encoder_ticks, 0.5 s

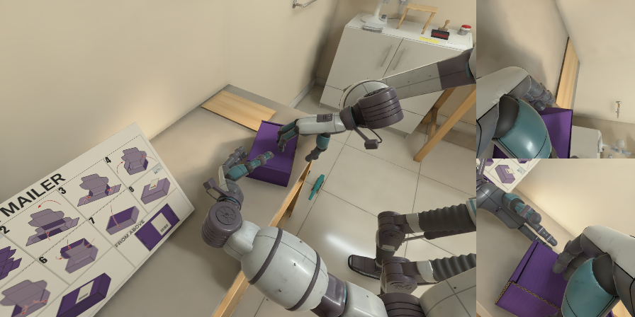R joints 70 27 -61 134 4 -106 66, 599 8 905, 23 -1 -97, 97 -2 23, 71, tips 21 12 153, 30 104 154, 6 104 155. L joints 56 24 -16 83 105 -80 52, 725 67 911, -47 -86 19, -66 49 57, 119, tips 21 13 152, 30 -129 154, 6 -130 155. Torso joints 417. Base. Camera 640 544 1416, 18 -65 -74, -96 -29 2
2850,2358,1356,3568,2098,837,2797,71,21,12,153,30,104,154,6,104,155,2687,2316,1865,2997,3240,1141,2644,119,21,13,152,30,-129,154,6,-130,155,417,0,0,2048

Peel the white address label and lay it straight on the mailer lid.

2887,2453,1421,3558,2311,996,2632,62,21,17,153,30,100,154,6,102,154,2709,2393,1896,3039,3221,1123,2654,109,22,2,155,30,-122,156,6,-127,155,416,0,0,2048
